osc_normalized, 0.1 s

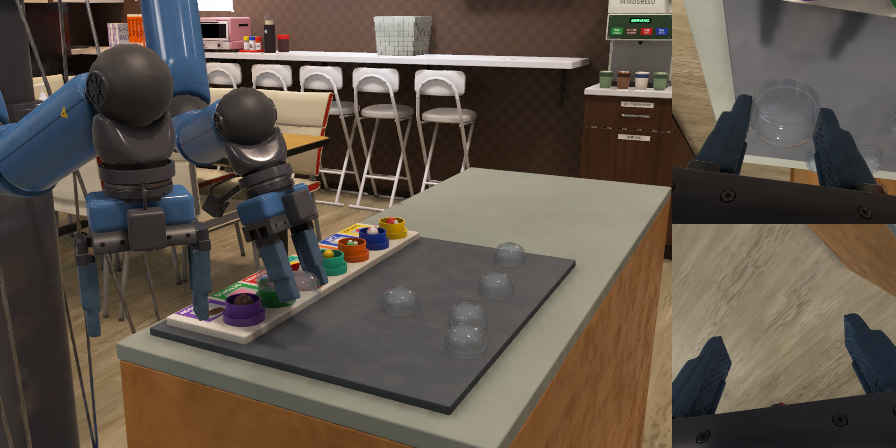R 515 -251 940, 0 0 -100, 56 83 0, 94. L 519 1 893, 38 0 -93, -1 100 0, 52. Base. Camera 1062 -728 1226, -54 80 -27, 83 56 -1

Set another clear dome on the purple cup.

[0.000, 0.000, 0.000, 0.000, 0.000, 0.000, -1.00, -0.151, -0.007, -0.004, 0.000, 0.000, 0.000, -0.06, 0.000, 0.000, 0.000]
